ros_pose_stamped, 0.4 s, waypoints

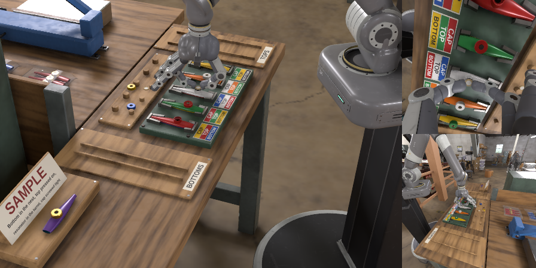R 449 -225 31, 2 0 -100, 95 -33 2, 9, tips 0 -18 158, 30 120 161, 0 15 160, -30 120 161. Base. Camera 790 1213 976, -19 -78 -60, -97 23 1
pose: {position: {x: 0.4489, y: -0.2247, z: 0.0307}, orientation: {x: 0.814, y: 0.581, z: 0.006, w: 0.006}}
gripper: {position: 0.0095}
thumb: {thumb_x: 0.0000, thumb_y: -0.0178, thumb_z: 0.1581}
index: {index_x: 0.0303, index_y: 0.1201, index_z: 0.1609}
middle: {middle_x: 0.0000, middle_y: 0.0149, middle_z: 0.1602}
ring: {ring_x: -0.0303, ring_y: 0.1198, ring_z: 0.1605}
base: {forward: 0.0000, left: 0.0000, turn_left: 0.000}

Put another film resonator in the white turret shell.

pose: {position: {x: 0.4490, y: -0.2250, z: 0.0279}, orientation: {x: 0.814, y: 0.581, z: 0.006, w: 0.007}}
gripper: {position: 0.0121}
thumb: {thumb_x: 0.0000, thumb_y: -0.0198, thumb_z: 0.1581}
index: {index_x: 0.0303, index_y: 0.1198, index_z: 0.1611}
middle: {middle_x: 0.0000, middle_y: 0.0169, middle_z: 0.1602}
ring: {ring_x: -0.0303, ring_y: 0.1198, ring_z: 0.1604}
